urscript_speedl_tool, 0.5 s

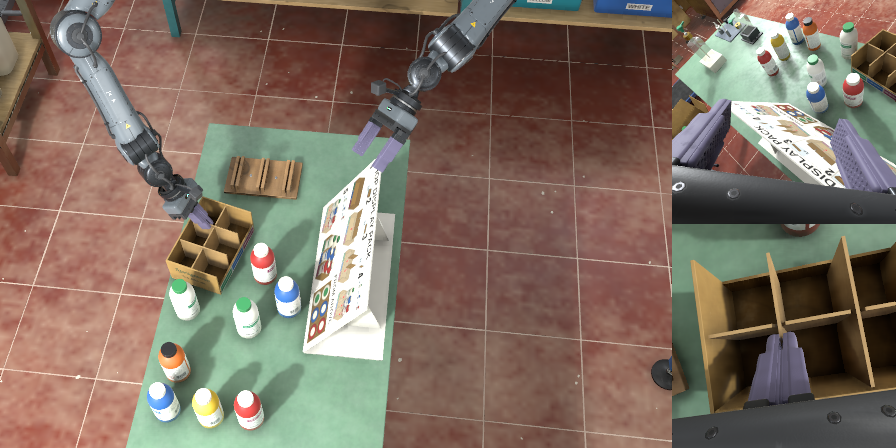R -360 1773 1139, 47 87 -18, -37 0 -93, 2. L 49 1434 1088, -56 55 -62, -39 48 79, 94. Base. Camera 1857, -1 84 54, 100 2 0

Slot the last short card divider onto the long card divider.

speedl(in_tool([-0.001, 0.000, -0.002, 0.00, 0.00, 0.00]), a=5) # right
rq_move(179) # right
speedl(in_tool([0.000, 0.000, 0.000, 0.00, 0.00, 0.00]), a=5) # left
rq_move(0) # left
set_base([0.000, 0.000, 0.000])
